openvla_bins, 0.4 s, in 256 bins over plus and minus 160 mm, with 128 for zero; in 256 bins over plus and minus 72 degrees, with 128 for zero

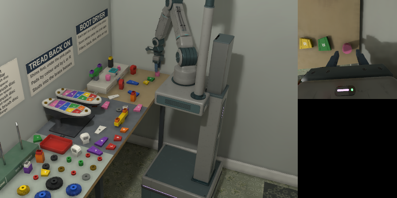R 67 -234 2513, -1 82 57, 35 -53 77, 55. Base. Camera 1174, 3 -85 -52

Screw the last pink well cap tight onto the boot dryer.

128 131 130 128 128 128 127 128 128 128
